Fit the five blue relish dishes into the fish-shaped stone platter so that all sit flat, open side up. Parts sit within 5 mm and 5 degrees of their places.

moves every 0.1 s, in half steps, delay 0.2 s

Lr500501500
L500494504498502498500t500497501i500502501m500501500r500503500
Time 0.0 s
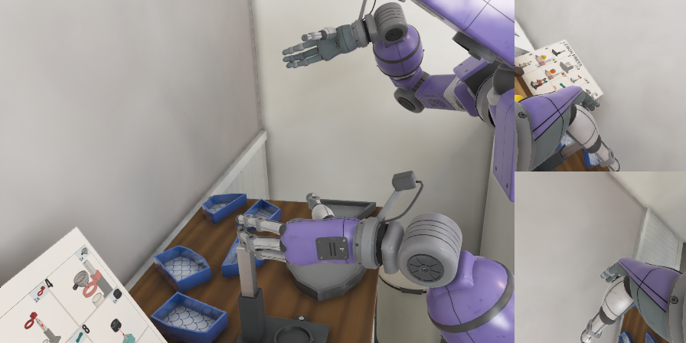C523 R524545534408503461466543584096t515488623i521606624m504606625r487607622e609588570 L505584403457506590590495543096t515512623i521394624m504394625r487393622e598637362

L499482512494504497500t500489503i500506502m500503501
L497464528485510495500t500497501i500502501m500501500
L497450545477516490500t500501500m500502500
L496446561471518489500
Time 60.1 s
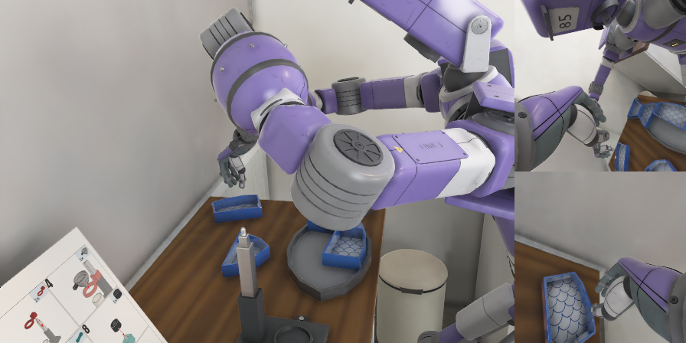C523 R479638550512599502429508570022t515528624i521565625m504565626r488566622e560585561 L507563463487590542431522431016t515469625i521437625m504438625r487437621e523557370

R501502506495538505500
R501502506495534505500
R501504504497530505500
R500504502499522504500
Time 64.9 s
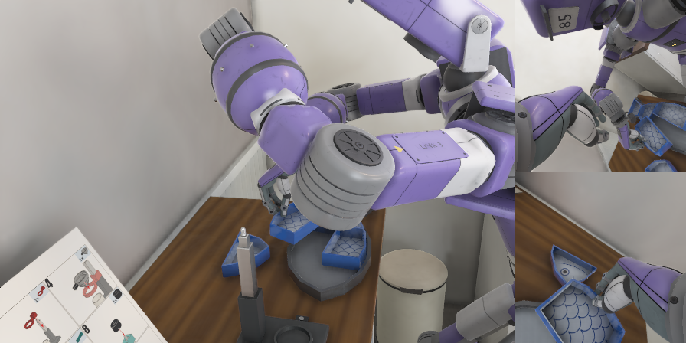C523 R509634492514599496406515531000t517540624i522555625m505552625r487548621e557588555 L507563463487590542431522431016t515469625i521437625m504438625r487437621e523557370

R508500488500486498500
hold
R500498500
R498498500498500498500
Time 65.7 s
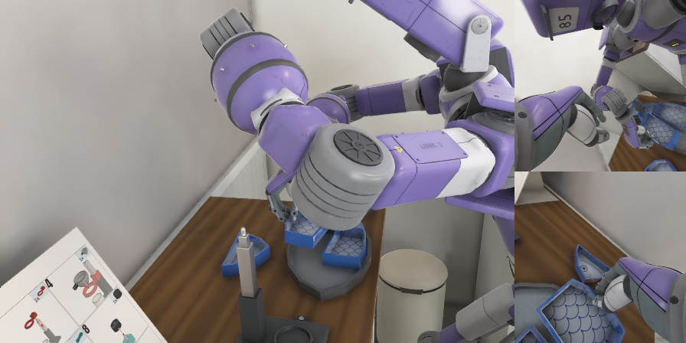C523 R512634487516599497403516518000t517540624i522555625m505552625r487548621e556588555 L507563463487590542431522431016t515469625i521437625m504438625r487437621e523557370

R500528502
R500532502
R506532501500500498500
R510524500
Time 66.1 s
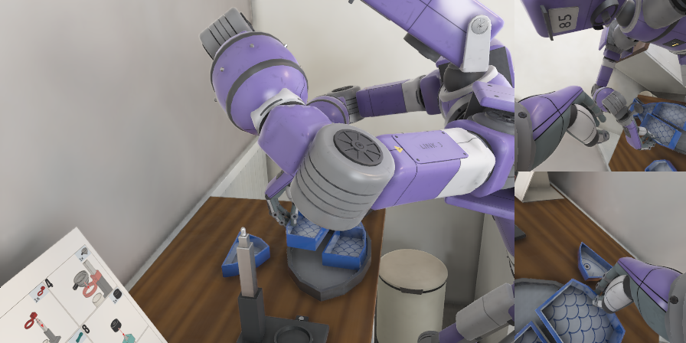C523 R512638487519598496403520514000t517540624i522555625m505552625r487548621e558591556 L507563463487590542431522431016t515469625i521437625m504438625r487437621e523557370

R510518500
R506514501
R504512501
R502510502
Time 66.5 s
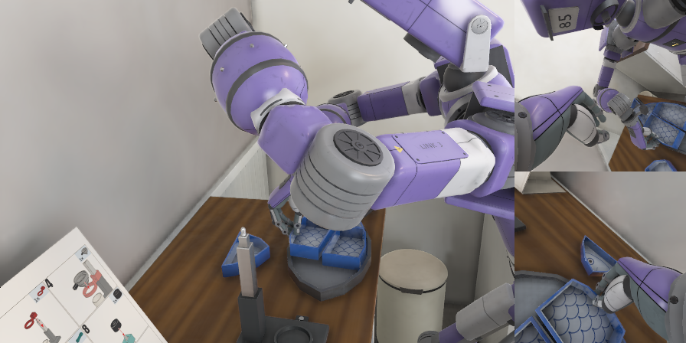C523 R514643487520598496403520514000t517540624i522555625m505552625r487548621e559593556 L507563463487590542431522431016t515469625i521437625m504438625r487437621e523557370

R502508502
R500508500e500498502
R500506500t500535481i497479490
R500502500
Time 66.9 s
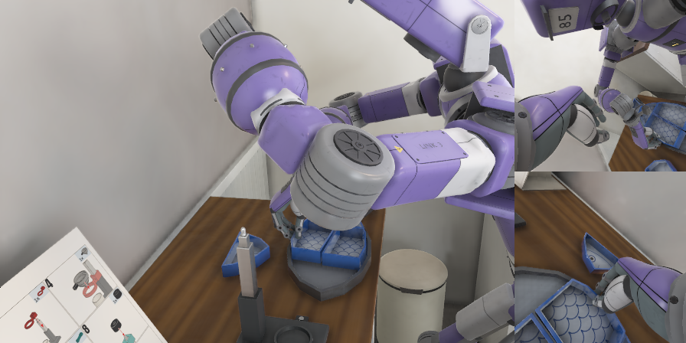C523 R515646488520598496403520514000t517540624i522555625m505552625r487548621e560594556 L507563463487590542431522431016t515469625i521437625m504438625r487437621e523557370

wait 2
Rt499519492i499489495m500495497r501499500
Rt501500500i501500500m500499500r500499500
R500500500t500499500i500501500m500501500r500501500
R500498500t500499500i500502500m500502500r500502500
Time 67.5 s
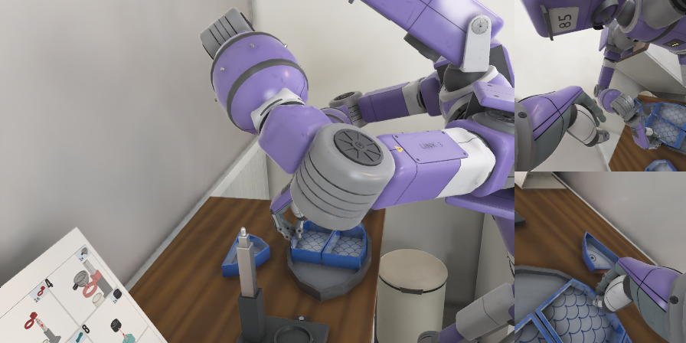C523 R515646488520598496403520514000t516540624i522555625m505552625r488549621e560594556 L507563463487590542431522431016t515469625i521437625m504438625r487437621e523557370

R500496500t499499499i499502500m500503500r500503500
R500496500t499499499i500503500m500503500r500504500
Rt499494499i500506500m500507500r500508500
Rt499495500i500505500m499507500r500509500
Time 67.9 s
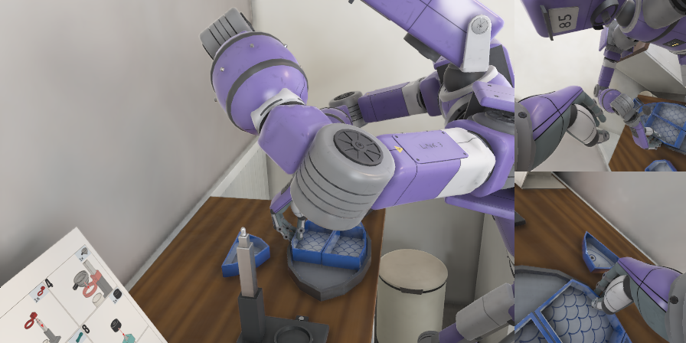C523 R515646488520598496403520514004t516537624i522557625m505555625r488551621e559594556 L507563463487590542431522431016t515469625i521437625m504438625r487437621e523557370

Ri499503500r500509501
hold
R500498500
R500490500
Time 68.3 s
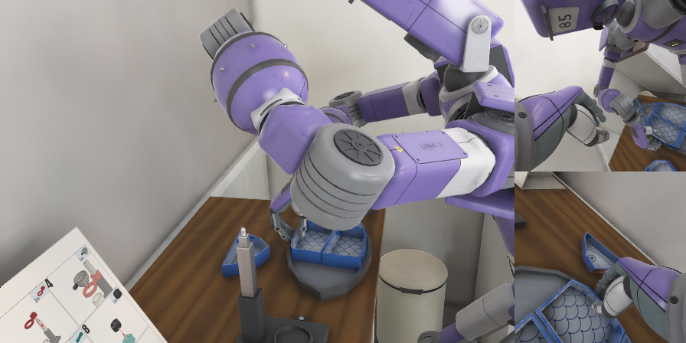C523 R515645488520598496403520514015t515532624i521562625m504562625r488561621e559594556 L507563463487590542431522431016t515469625i521437625m504438625r487437621e523557370

R500480500500498502500t500497500i500503500m500503500r500504500
R496468501499492504500
R492460501497486507500
R486462503494478509500
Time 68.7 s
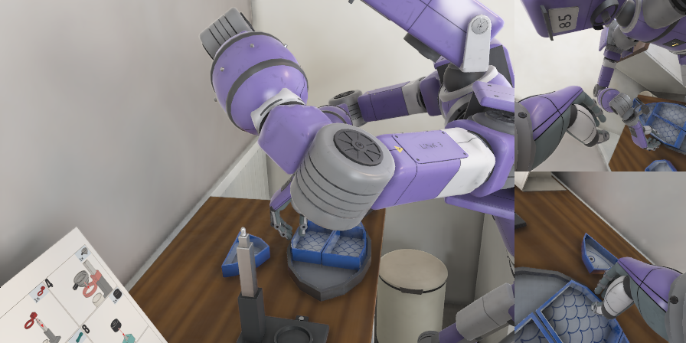C523 R515643488519598496403520513018t515530624i521563625m504563625r487564622e559592557 L507563463487590542431522431016t515469625i521437625m504438625r487437621e523557370

R483472505490472512500
R479484506488468514500
R477496506486466513500
R473500507486466513500e530498527
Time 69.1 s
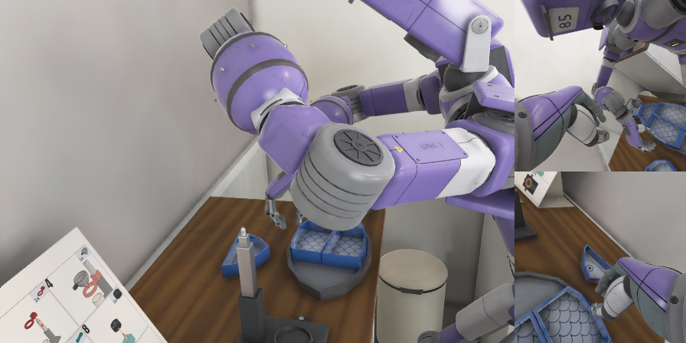C523 R511636488513599494401512495021t515529624i521565625m504565625r487566622e563590562 L507563463487590542431522431016t515469625i521437625m504438625r487437621e523557370

R473500509486468513500e527496523
R473500507486468511500
R473502507483468509500
R471502510483466509500
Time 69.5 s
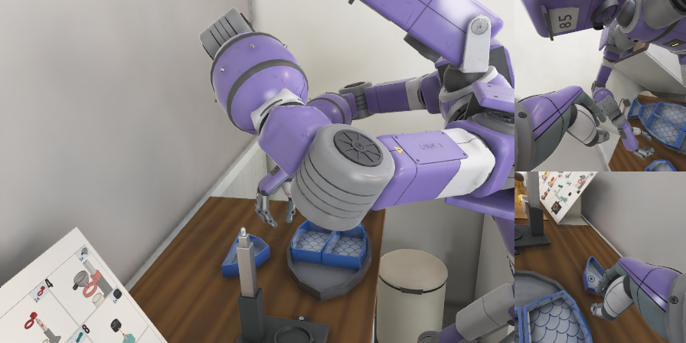C523 R506636489506599487404502471021t515529624i521565625m504565625r487566622e569589566 L507563463487590542432522431016t515469625i521437625m504438625r487437621e523557370

R473500509483466509500
R473500507483468507500
R471502510483468505500
R471502510483468505500
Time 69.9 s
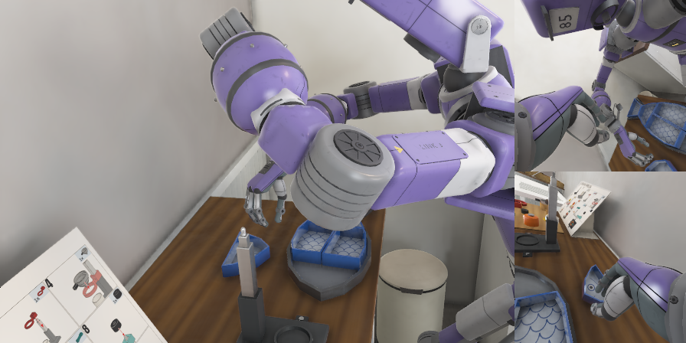C523 R500636491505597476414492449021t515529624i521565625m504565625r487566622e571590568 L507563463487590542431522431016t515469625i521437625m504438625r487437621e523557370

R471502508482466503500
R472504505482466503500
R474504505482468501500
R481508506482470501500
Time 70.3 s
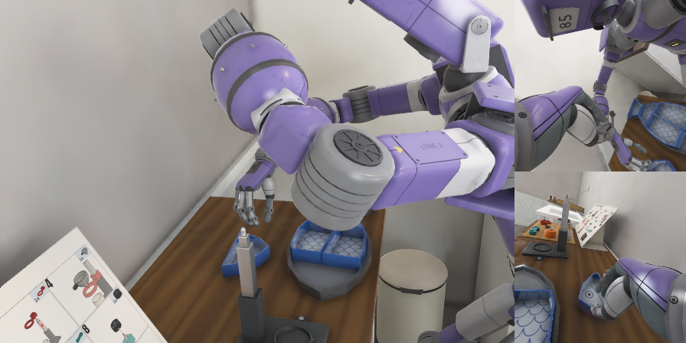C523 R494636492509594466428482433021t515529624i521565625m504565625r487566622e568595564 L507563463487590542431522431016t515469625i521437625m504438625r487437621e523557370

R486510503486474501500
R492512501490480500500
R498508500494488501500
hold
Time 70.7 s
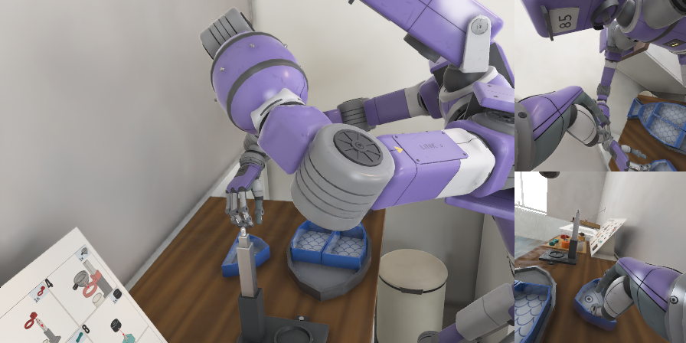C523 R490637492516589457443473422021t515529624i521565625m504565625r487566622e563600557 L507563463487590542431522431016t515469625i521437625m504438625r487437621e523557370

hold
hold
R509518494
R520534490500498498500e511512502
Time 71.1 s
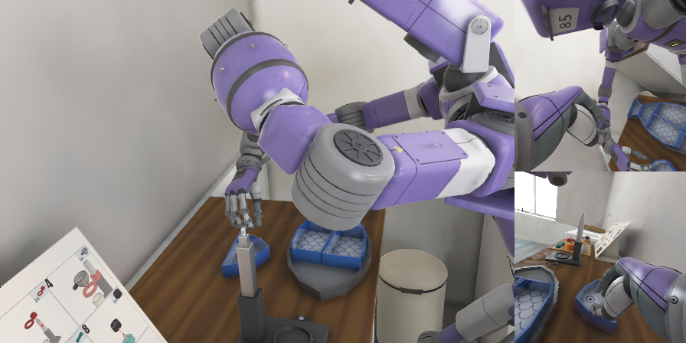C523 R491638492517588456446471421021t515529624i521565625m504565625r487566622e563601556 L507563463487590542431522431016t515469625i521437625m504438625r487437621e523557370

R519540492e510512500
R509534496
R502528498
R500522498t500503500i500498500m500498500r500497500
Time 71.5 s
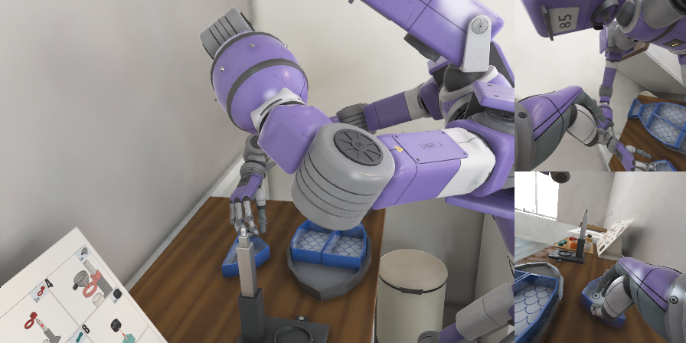C523 R494644491518588456446472421021t515529624i521565625m504565625r487566622e564603556 L507563463487590542431522431016t515469625i521437625m504438625r487437621e523557370

R500514500t500505500i500496500m500496500r500495500
R500508500r500495500
R500504502t500504500i500496500m500496500r500495500
Rt500503500i500496500m500496500r500495500
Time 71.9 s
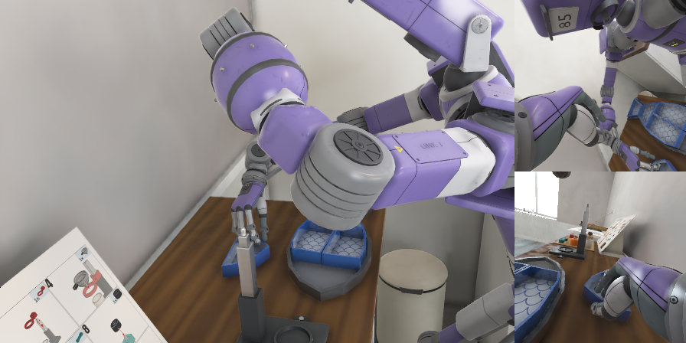C523 R494648491518588456446472421016t515532624i521562625m504562625r487563622e565605555 L507563463487590542431522431016t515469625i521437625m504438625r487437621e523557370

Rt500503500i500496500m500496500r500495500
R500500500t500503500i500495500m500496500r500494500
Rt500504500i500495500m500496500r500494500
Rt499499500i500501500m500496500r500495500
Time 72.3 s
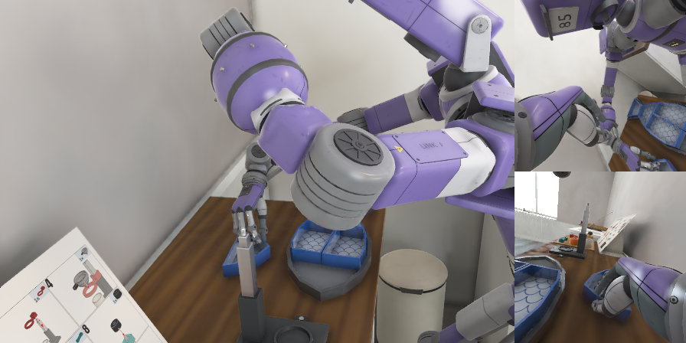C523 R494649491518588456446472421008t516535624i521558625m504558625r487557622e565605555 L507563463487590542431522431016t515469625i521437625m504438625r487437621e523557370

Rm500496500
Rt500502499i500497499m500501500r500498500
Rt501515495i499489497m500498498
Rt503526490i499483494m500495497
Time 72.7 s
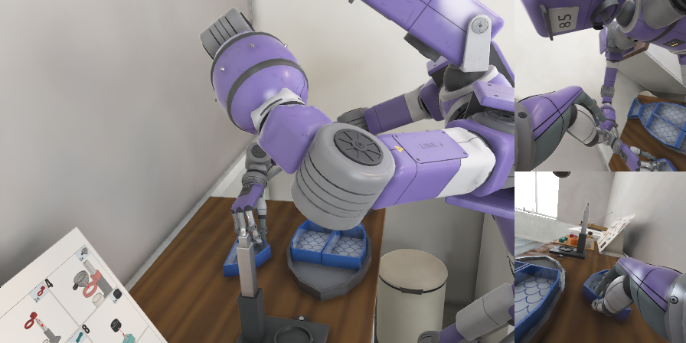C523 R494649491518588456446472421006t515535624i521559626m504553625r487551622e565605555 L507563463487590542431522431016t515469625i521437625m504438625r487437621e523557370

R500498500t503527488i499483493
R500488500i499483493r501495498
R500476498500502502500t503526488m501494497r501493497
R500456492500508502500i498482492
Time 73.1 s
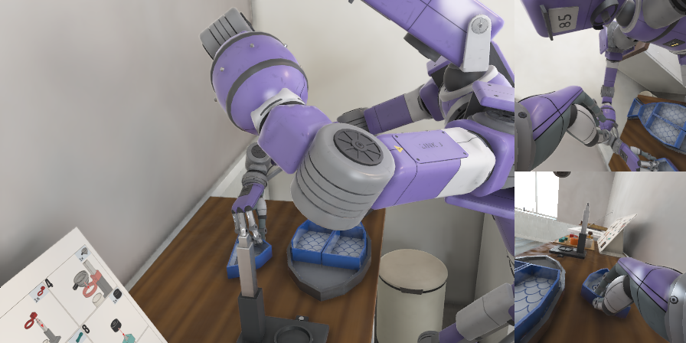C523 R494649491518588456446472421000t516539623i522556626m504553624r487552623e565605555 L507563463487590542431522431016t515469625i521437625m504438625r487437621e523557370

R501442484500516500500t502526488r501494497
R501442471498526500500t502530485i497478490m500493496r501497498
R501450461498534502500t502533483i496476489m500492496e516470532
R505468452498538502500i496476488r501495498e511466526
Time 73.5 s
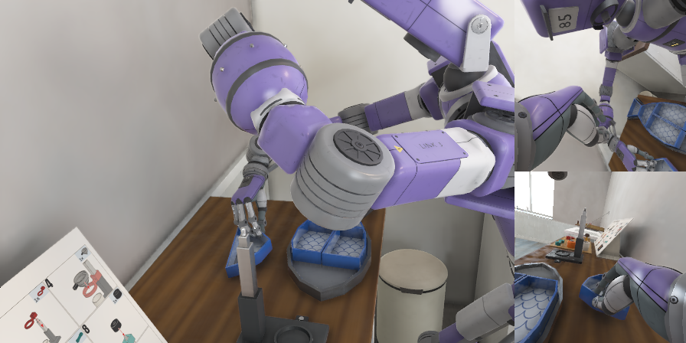C523 R494639489514588456440472425000t517539624i523556626m505552624r487550622e567601560 L507563463487590542431522431016t515469625i521437625m504438625r487437621e523557370

R508482448498538502500t501532483r501493497
R512490445496538503500m501492495
R516496444496536501500r501497498
R520498443496534501500
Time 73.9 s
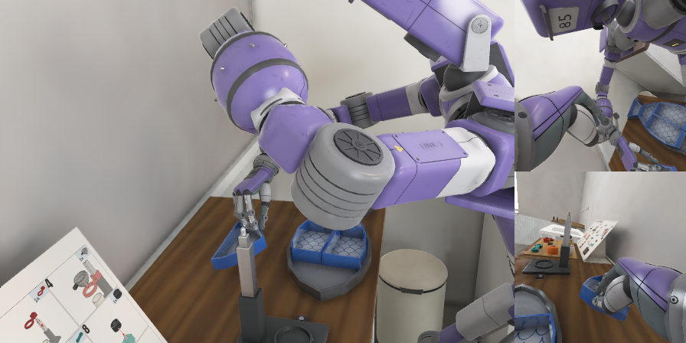C523 R494634479501589454423471443000t517541623i521557626m504552624r487549622e568594564 L507563463487590542431522431016t515469625i521437625m504438625r487437621e523557370

R522498445498536502500
R522498447499540504500i499475487r501495498e503574463
R525498450499540504500
R531496451499540504500t499530484
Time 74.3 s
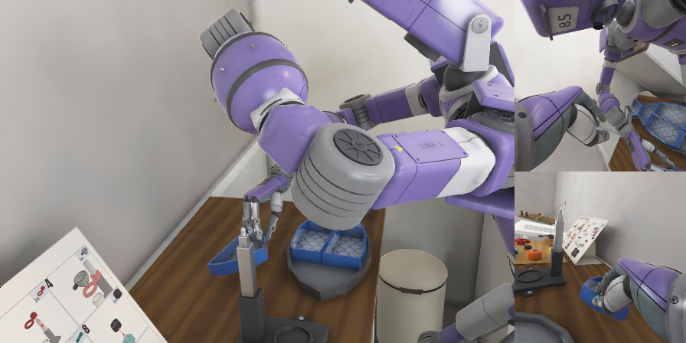C523 R498634467488588454411470465000t518541623i521557626m505552624r488549621e568604559 L507563463487590542431522431016t515469625i521437625m504438625r487437621e523557370

R538498454498540502500r500497498
R543498457498540502500
R545500461501540504500
R550500464503540504500e495550420
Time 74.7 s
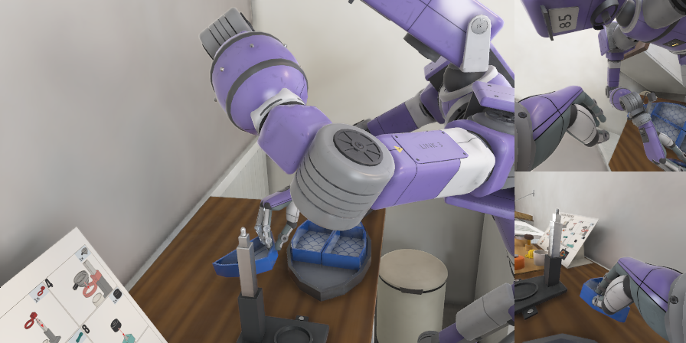C523 R505633457475587458406468491000t518541623i520557626m505552624r488548621e568618547 L507563463487590542431522431016t515469625i521437625m504438625r487437621e523557370

R551500470502538502500e495542420
R556500473500538502500e498540415
R557502477502538502500e502538414
R559502479502540502500t498530484i499474487m500491495e505532409
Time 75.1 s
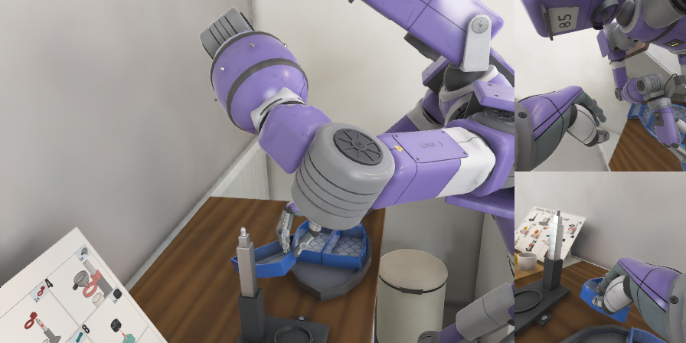C523 R514633451463587467407467518000t518541623i520557626m505552624r487548621e567628530 L507563463487590542431522431016t515469625i521437625m504438625r487437621e523557370

R558502483502538502500e519534409
R556502483502538502500e572560395
R551502488504538501500e613570385
R543502492504536501500t497530484i498475488m499491495r501495498e612554395
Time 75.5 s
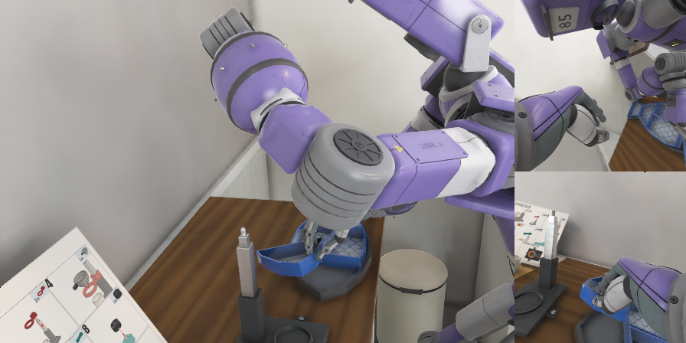C523 R525633447455586477415466540000t518541623i521557626m506552624r487549621e569634516 L507563463487590542431522431016t515469625i521437625m504438625r487437621e523557370

R532500496504530501500e584528419
R520500496504522501500e555510445
R509500496502514502500t496529485i499474487r501497499e532504465
R502500498502508502500e515500485
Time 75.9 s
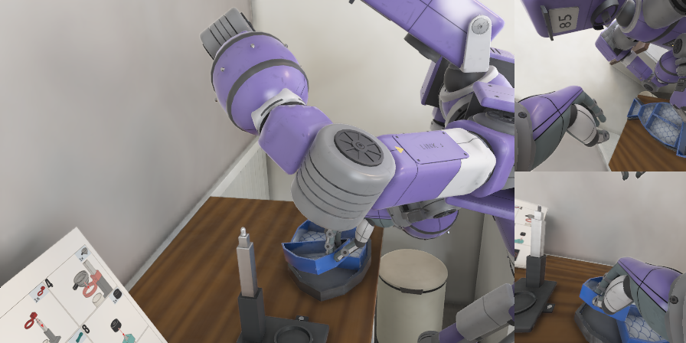C523 R534633446450586491429465561000t517541623i520557626m504552624r487548621e592645493 L507563463487590542431522431016t515469625i521437625m504438625r487437621e523557370

R500500500
hold
hold
R502504498505502505500
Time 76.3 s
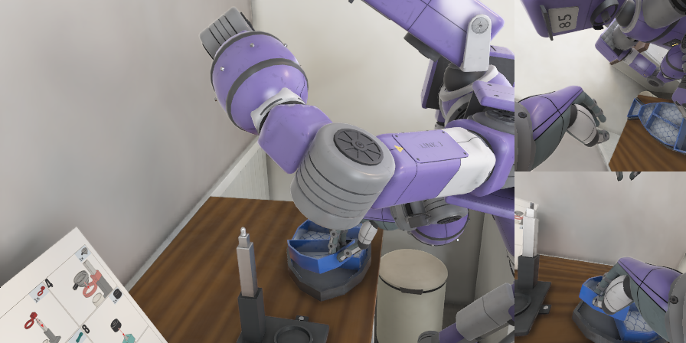C523 R534633446449586495433464565000t517540623i521557626m504552624r487550622e595645491 L507563463487590542431522431016t515469625i521437625m504438625r487437621e523557370

R503508495510502508500e514504497
R505510495512504510500e521506494
R507514495512504510500e523506494
R504524497509502506500e530506498
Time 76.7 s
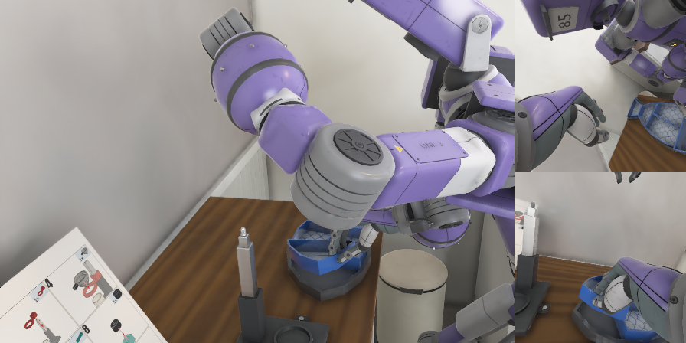C523 R534634446447585498434460564000t517540623i521557626m504552624r487550622e595645491 L507563463487590542431522431016t515469625i521437625m504438625r487437621e523557370

R502532500t495530485e539508501
R503532504e532506506
R503524504
R501518506
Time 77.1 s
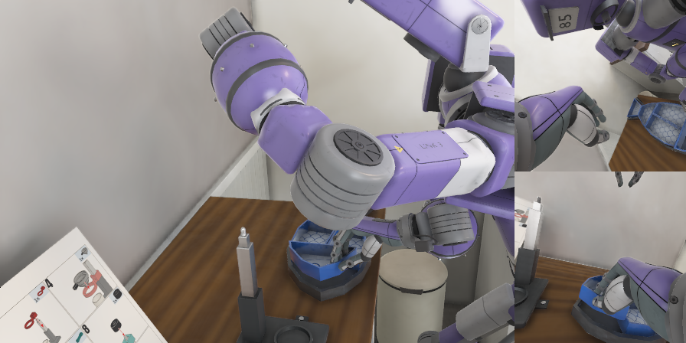C523 R535640446444583504437454563000t517540623i521556626m504552624r487550622e603647491 L507563463487590542431522431016t515469625i521437625m504438625r487437621e523557370

R501514504
R502512502
R502512502
R500510502
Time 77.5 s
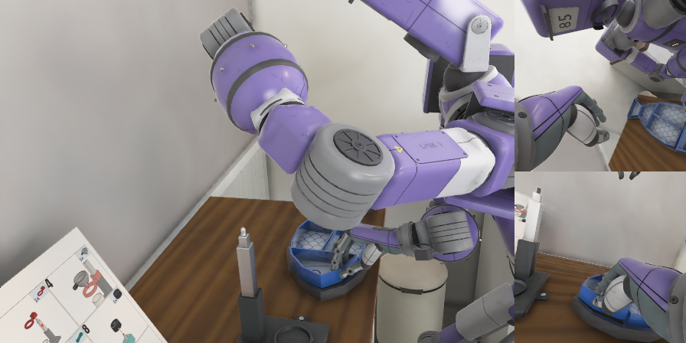C523 R535644446444583504437454563000t516540624i522556626m504552624r487550622e605647493 L507563463487590542431522431016t515469625i521437625m504438625r487437621e523557370

R500508500t494530484i498476488r501495497
R500504500
R500504500
hold
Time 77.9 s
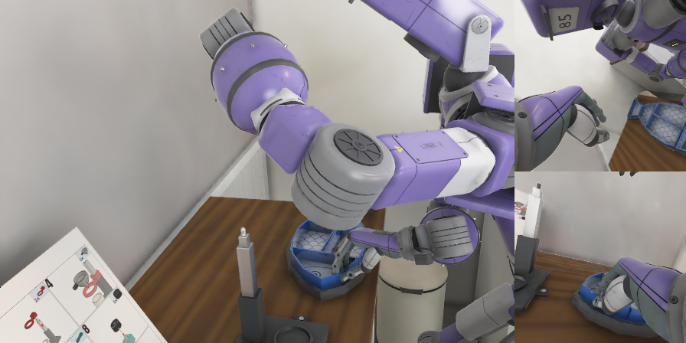C523 R536646447444582504437454563000t516540624i521556626m504552624r487550622e606647493 L507563463487590542431522431016t515469625i521437625m504438625r487437621e523557370

Ri499475487r501494497
hold
hold
R500500500t496516494i499487495m500495498r501497499
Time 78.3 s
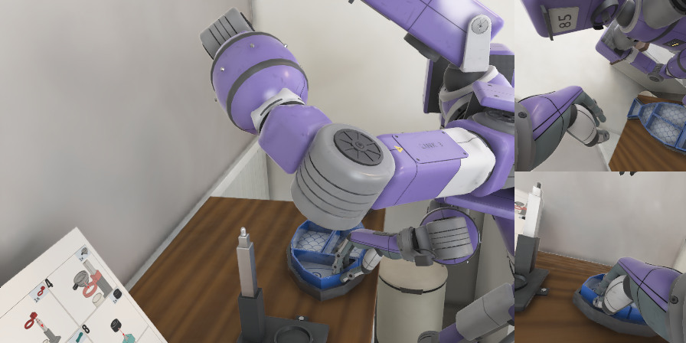C523 R536646447443582504437454563000t516540624i521556626m504552624r487550622e606647493 L507563463487590542431522431016t515469625i521437625m504438625r487437621e523557370

R500496500t500501500i499500500m500500501r501500500
Rt500499500i499501500m500501500r500501500
R498494500t499499500i500501500m500502500r500502500
R498494500t499499499i500501499m500502499r500503500
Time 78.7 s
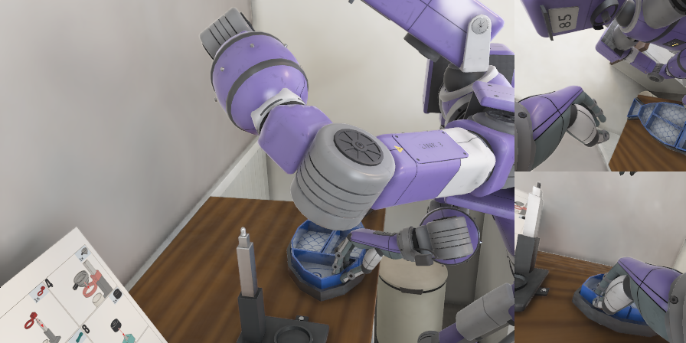C523 R536646447444583504437454563002t516539624i520558626m504553625r488550622e606647493 L507563463487590542431522431016t515469625i521437625m504438625r487437621e523557370

R500494500t499499499i500502499m500503499r500503500
Rt499495499i500505499m500507500r500508499
Rt499494500r500508499
Ri501502500m500505501r500508500
